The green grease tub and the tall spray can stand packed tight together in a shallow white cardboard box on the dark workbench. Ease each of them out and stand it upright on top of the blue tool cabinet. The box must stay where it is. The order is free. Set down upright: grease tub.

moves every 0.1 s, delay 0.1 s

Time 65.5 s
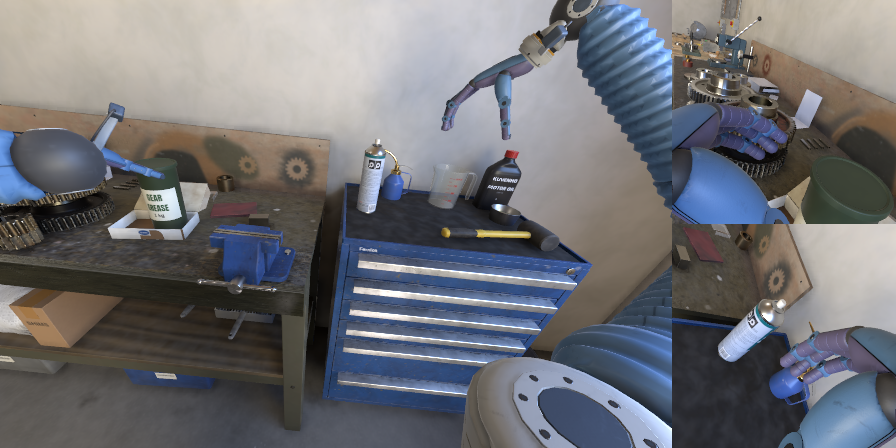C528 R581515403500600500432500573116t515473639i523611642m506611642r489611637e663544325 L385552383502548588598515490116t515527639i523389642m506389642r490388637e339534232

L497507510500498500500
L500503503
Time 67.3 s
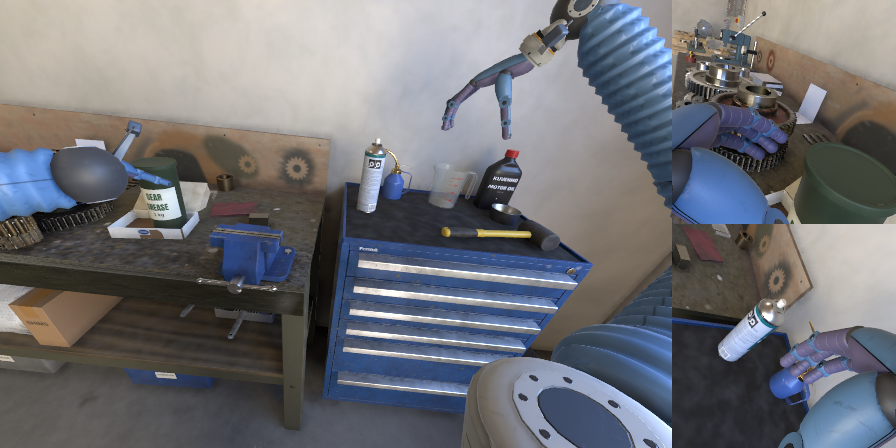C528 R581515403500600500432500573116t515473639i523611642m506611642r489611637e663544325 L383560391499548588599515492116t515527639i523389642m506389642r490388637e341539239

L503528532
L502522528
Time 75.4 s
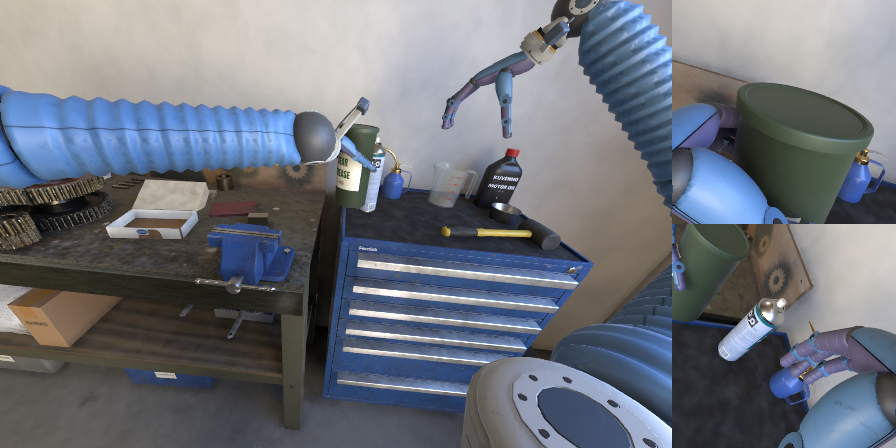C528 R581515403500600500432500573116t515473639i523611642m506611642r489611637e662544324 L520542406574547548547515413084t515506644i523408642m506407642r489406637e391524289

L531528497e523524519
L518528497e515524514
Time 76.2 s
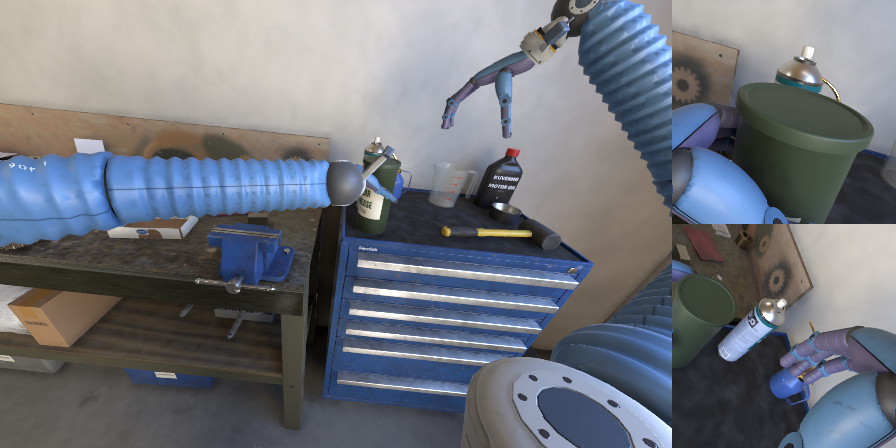C529 R581515402500600500432500573116t515473639i523611642m506611642r489611637e662544324 L535560406576547545544515411084t515506644i523408642m506407642r489406637e399538297

L499497498e505498502
Le505498502
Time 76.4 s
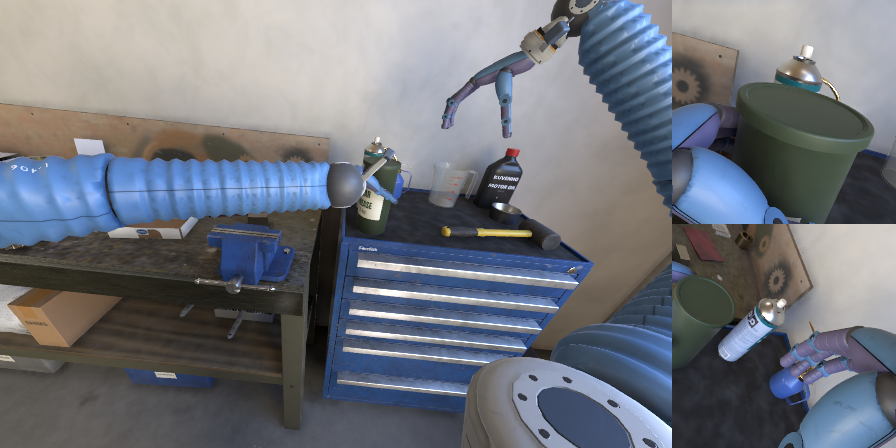C529 R581515402500600500432500573116t515473639i523611642m506611642r489611637e662544324 L535560406576547546544516411084t515506644i523408642m506407642r489406637e399538297

L499497498
L500499499t502471502i499518499m499511498r500505500
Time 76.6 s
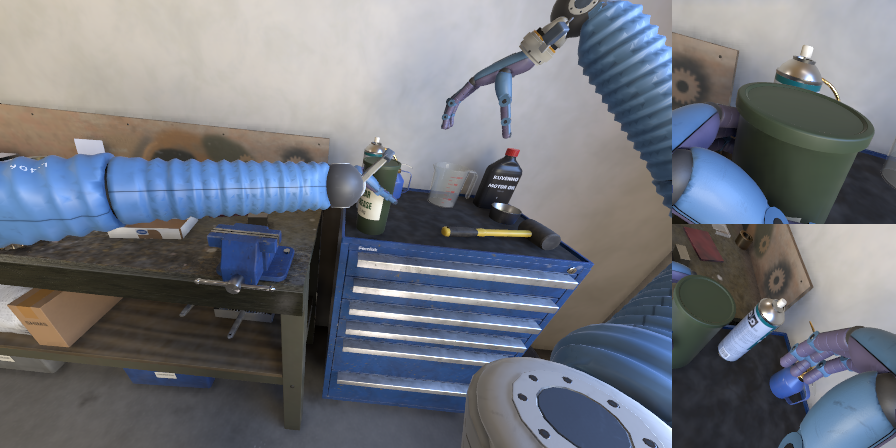C529 R581515402500600500432500573116t515473639i523611642m506611642r489611637e662544325 L535560406576547546544516411084t515506644i523408642m506407642r489406637e399537297

L500499499t499500500i499500500m499500500r499500500
Lt500496500i500499500m500499500r500499500
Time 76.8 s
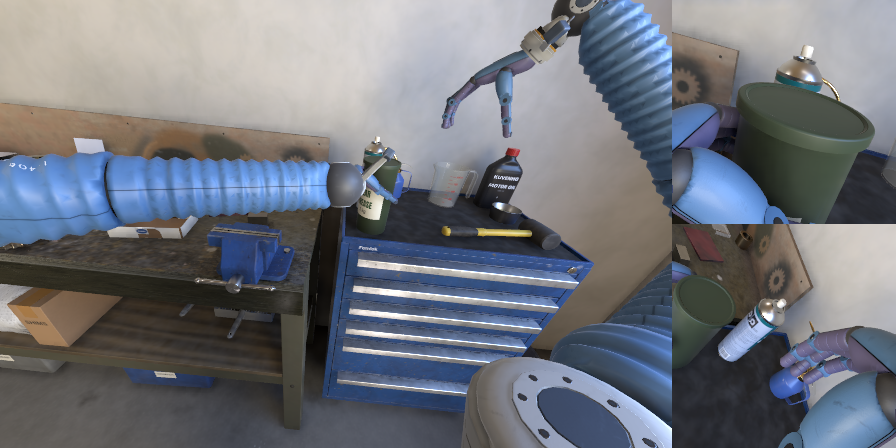C529 R581515402500600500432500573116t515473639i523611642m506611642r489611637e662544325 L535560406576547546544516411089t515511643i523408642m506407642r489406637e399537297

Lt500492503
Lt500492503i500503500m501502500r501501500
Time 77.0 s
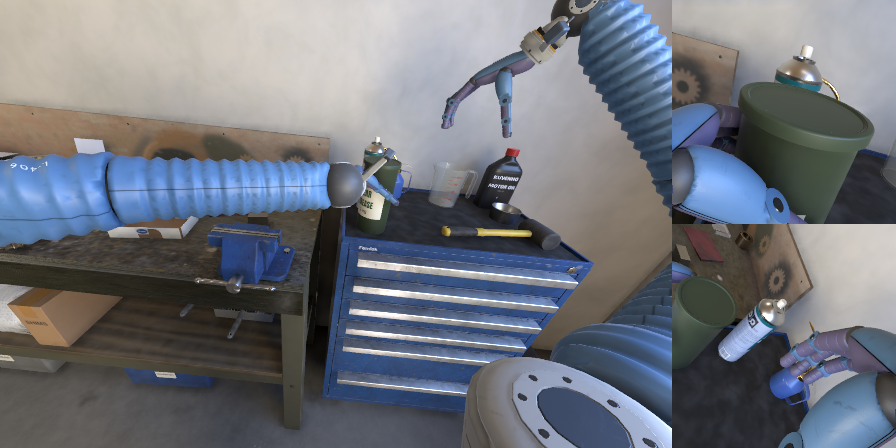C529 R581515403500600500432500573116t515473639i523611642m506611642r489611637e662544325 L535560406575547546544516411099t515517640i523403642m505403643r489404637e399537297

Lt500496500i500502500m500501500r500499500
Lt500509498i500494501m500493500r500493500
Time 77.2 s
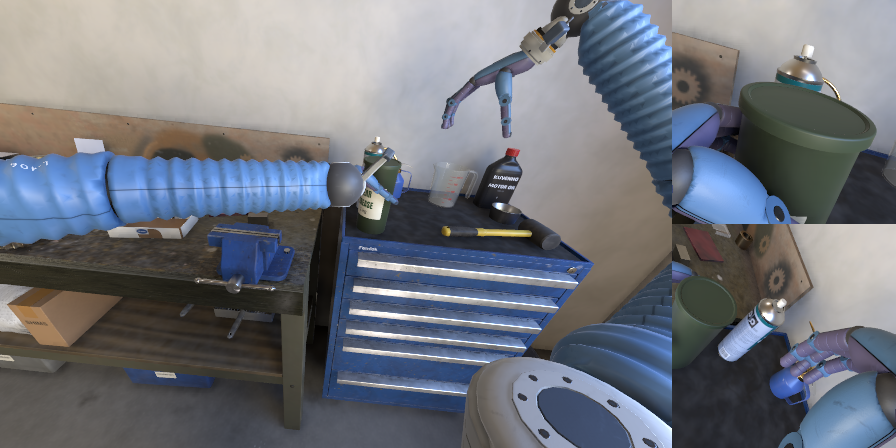C529 R581515403500600500432500573116t515473639i523611642m506611642r489611637e662544325 L535560406575547545544516411089t515509644i523404642m506404643r489404637e399537297

Lt500512497i500485500m500485499r500487500
Lt500513496i500482499m500486499r500487500
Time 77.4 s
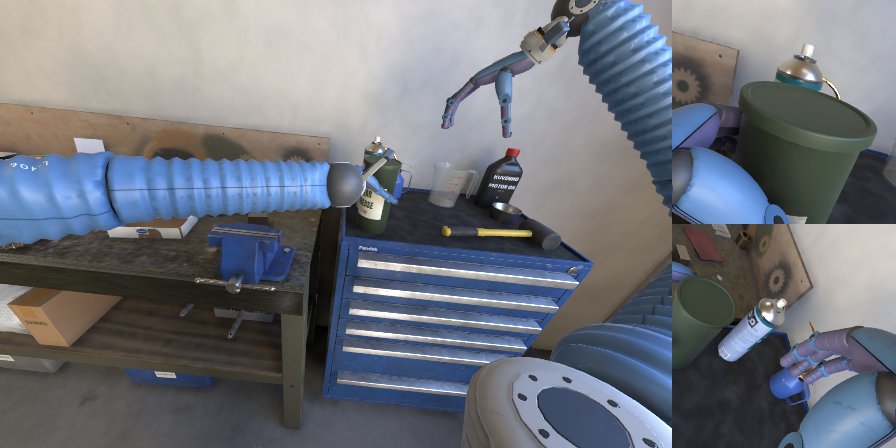C529 R581515403500600500432500573116t515473639i523611642m506611642r489611637e662544325 L535560406575547545543516411095t515512643i523403642m506402643r489401637e399537297

Lt500509497i500490500m500493500
Lt500506498i500499500
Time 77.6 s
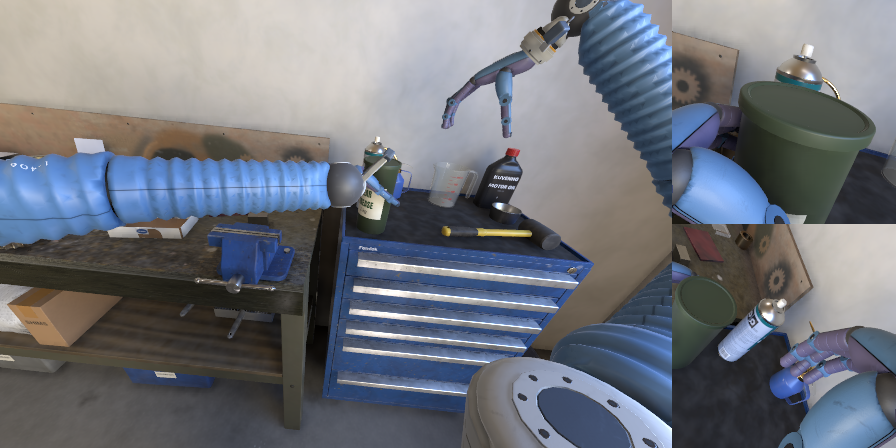C529 R581515402500600500432500573116t515473639i523611642m506611642r489611637e662544325 L535560406575547545543516411116t515520641i523390642m506390642r489391638e399537297

hold
Li500502500
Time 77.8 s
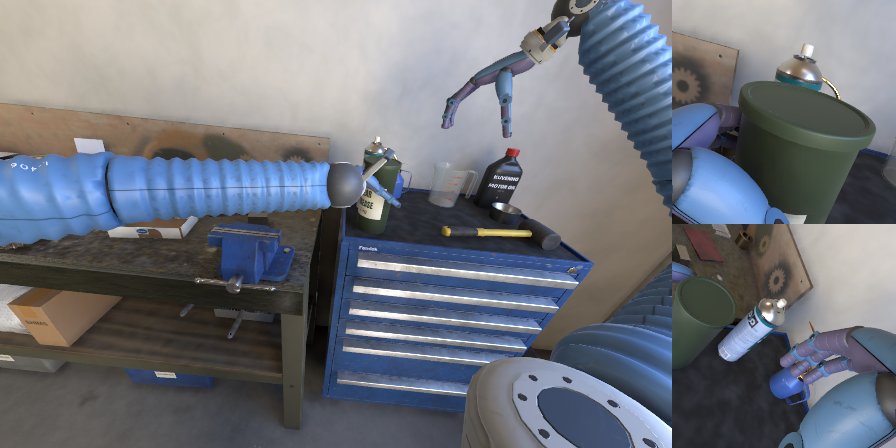C529 R581515403500600500432500573116t515473639i523611642m506611642r489611637e662544325 L535560406575547545544516411116t515526639i523387642m506389642r489389638e399537297

hold
hold
Lt500501500
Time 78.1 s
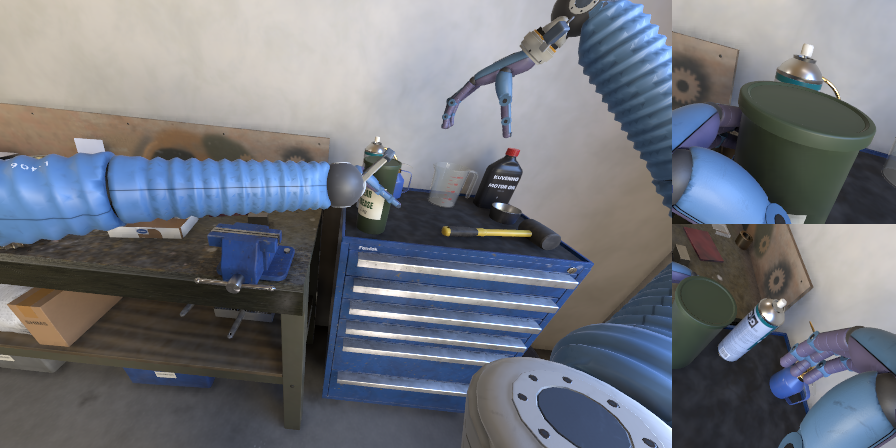C529 R581515403500600500432500573116t515473639i523611642m506611642r489611637e662544325 L535560406575547545544516411116t515526639i523389642m506389642r489389638e399537297

hold
hold
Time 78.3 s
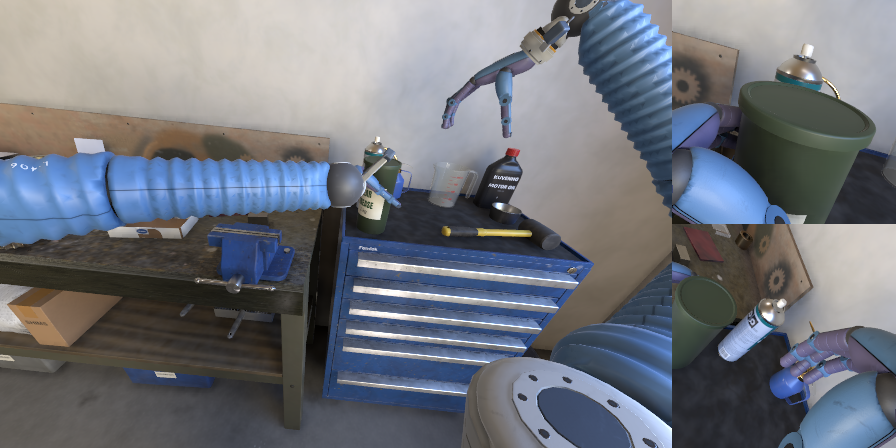C529 R581515403500600500432500573116t515473639i523611642m506611642r489611637e662544325 L535560406575547545544516411116t515527639i523389642m506389642r489389638e399537297

hold
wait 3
L498496497
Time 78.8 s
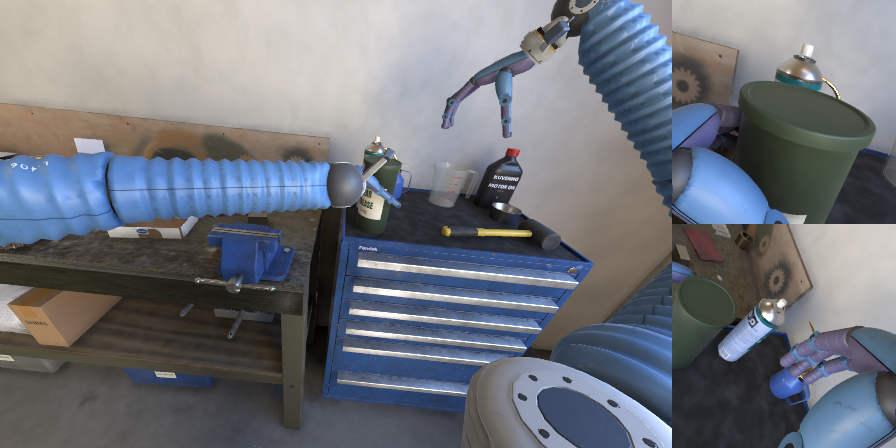C529 R581515403500600500432500573116t515473639i523611642m506611642r489611637e662544325 L535560406575547545544516411116t515527639i523389642m506389642r489389638e399537297

L494494495
L487490491
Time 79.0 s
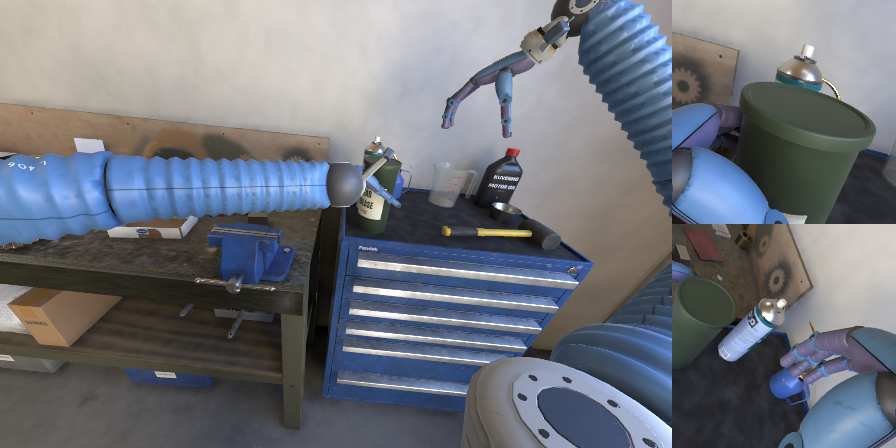C529 R581515402500600500432500573116t515473639i523611642m506611642r489611637e662544325 L534560405575547545543516411116t515527639i523389642m506389642r489389638e399537297

L480486487
L472481483e478487485
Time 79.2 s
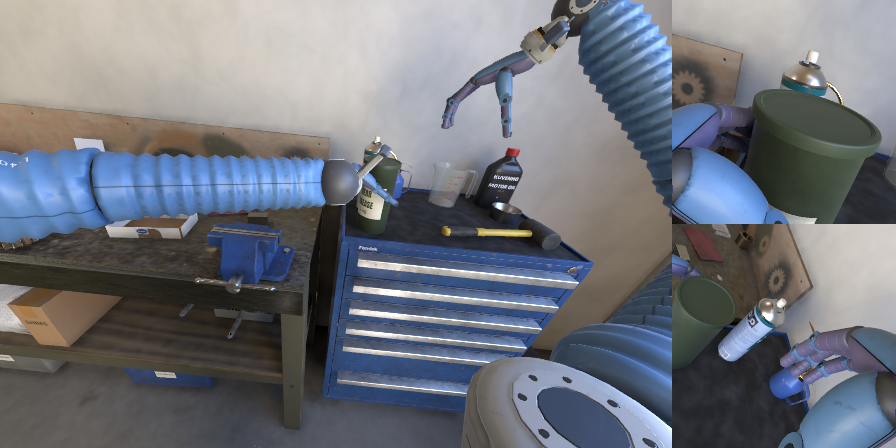C529 R581515402500600500432500573116t515473639i523611642m506611642r489611637e662544325 L531558404575547546544516411116t515527639i523389642m506389642r489389638e397536295

L465476479e472481479
L462469476e470477475
